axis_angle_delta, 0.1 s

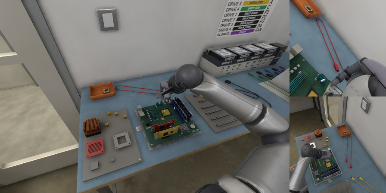R 426 -315 99, 1 0 -100, 97 -25 1, 8, tips 13 25 104, 13 53 105, 5 37 53, -9 36 47. Base. Head -30 42. Camera 122 -45 476, 64 -37 -67, -50 -87 0

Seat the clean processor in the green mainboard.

position: -0.2 -0.6 -0.7; rotation: -0.20 0.19 0.96 1.6; gripper: 0.0; thumb: 0.0 0.6 -0.2; index: 0.1 -0.6 -0.2; middle: 0.0 0.0 0.0; ring: 0.0 0.0 0.0
base: 0.0 0.0 0.0
head: -0.1 0.0
